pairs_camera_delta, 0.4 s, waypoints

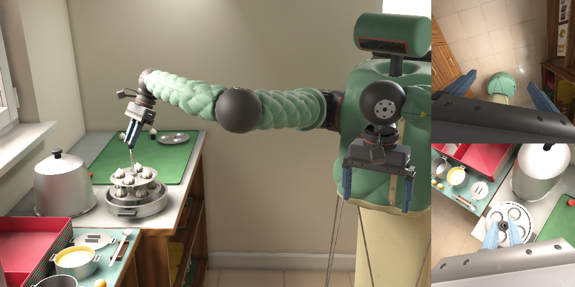R -281 -9 1691, -36 93 4, -60 -26 75, 20. L 331 116 1061, 5 93 36, -84 -16 52, 110. Base. Camera 830, -5 -93 -36

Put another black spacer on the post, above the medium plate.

R: position x=+2 y=+27 z=+11 rotation rx=+0.0 ry=+0.3 rz=+0.0 grip=-20 | L: position x=+0 y=+0 z=+0 | base forward=+0 left=+0 turn_left=+0.0
